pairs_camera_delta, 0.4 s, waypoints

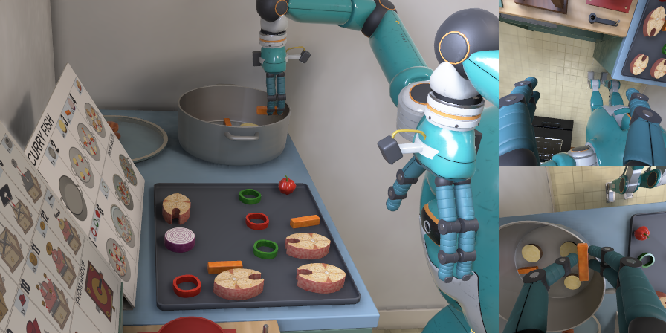R 56 -140 1415, 3 88 47, 12 46 -88, 13, tips 0 -15 145, 12 15 146, -12 15 146. L 211 79 742, -9 89 45, -26 -46 85, 126, tips 0 75 145, 12 -74 147, -12 -74 147. Base. Camera 651, 8 -89 -45

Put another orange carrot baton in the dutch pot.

R: position x=-5 y=+7 z=+103 rotation rx=+0.6 ry=-0.3 rz=-0.6 grip=-13 thumb thumb_x=+0 thumb_y=+3 thumb_z=-1 index index_x=+0 index_y=-3 index_z=-1 middle middle_x=+0 middle_y=-3 middle_z=-1 | L: position x=+0 y=+0 z=+0 | base forward=+0 left=+0 turn_left=+0.0
